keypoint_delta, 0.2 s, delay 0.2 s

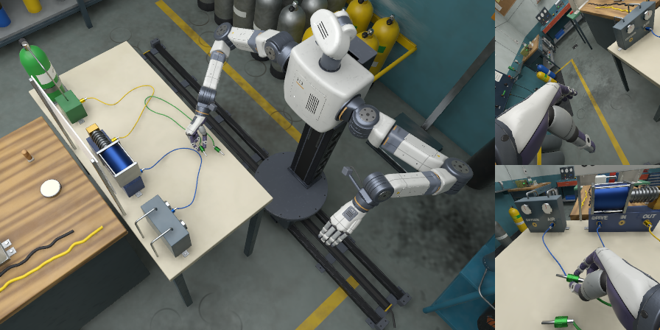R -108 1501 873, 33 76 -56, -87 1 -50, 4, tips 16 34 124, 16 62 125, 7 45 63, -10 42 56, -22 42 51. L 370 1249 437, 0 100 0, 76 0 65, 96, tips 15 12 123, 21 -106 124, 4 -106 125, -13 -107 122, -28 -104 102. Base. Camera 1567, 6 88 47, 100 -6 0

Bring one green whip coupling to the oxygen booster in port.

R466478511454502477457502492t501515495i502485495m500500500r500502499l500500500 L500500500
